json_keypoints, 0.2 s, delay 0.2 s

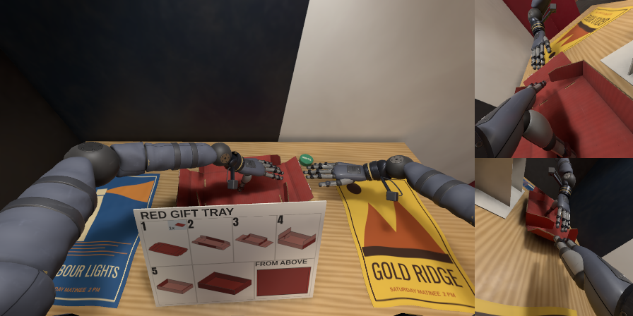R 516 -348 827, 8 22 -97, 31 92 24, 29, tips 56 104 74, 28 143 97, 5 152 104, -18 145 97, -40 121 88. L 528 -72 829, 2 -10 -99, -19 98 -11, 96, tips 22 18 121, 26 -143 98, 4 -154 100, -18 -145 97, -40 -123 86. Base. Head 0 49. Camera 128 -1 1440, 66 0 -75, 0 -100 0
{"right": {"points": [506.0, -374.8, 943.6, 508.3, -370.6, 821.3, 523.2, -325.8, 832.8], "thumb": [55.5, 103.8, 74.0], "index": [27.7, 143.0, 97.2], "middle": [5.4, 151.8, 104.3], "ring": [-17.9, 144.7, 97.3], "little": [-39.6, 121.0, 87.8]}, "left": {"points": [524.6, -59.9, 948.7, 516.3, -15.7, 823.2, 538.7, -128.9, 835.5], "thumb": [21.6, 18.3, 120.9], "index": [26.4, -142.7, 98.3], "middle": [3.7, -153.6, 100.5], "ring": [-18.0, -145.2, 97.2], "little": [-39.8, -122.9, 85.7]}, "base": [0.0, 0.0, 0.000], "head": [-0.001, 0.852]}

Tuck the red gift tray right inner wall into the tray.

{"right": {"points": [549.2, -381.7, 977.8, 548.4, -394.8, 856.0, 552.6, -346.4, 860.6], "thumb": [55.1, 103.7, 74.0], "index": [26.8, 143.0, 97.2], "middle": [4.7, 153.0, 102.2], "ring": [-18.0, 144.8, 97.5], "little": [-39.9, 121.5, 86.4]}, "left": {"points": [533.5, -26.9, 1004.8, 523.8, 24.0, 882.0, 546.4, -89.6, 888.0], "thumb": [21.8, 17.8, 121.3], "index": [27.1, -143.2, 97.2], "middle": [3.5, -154.0, 100.9], "ring": [-18.0, -145.3, 97.1], "little": [-39.8, -123.2, 85.9]}, "base": [-0.1, 0.0, 0.000], "head": [-0.001, 0.855]}
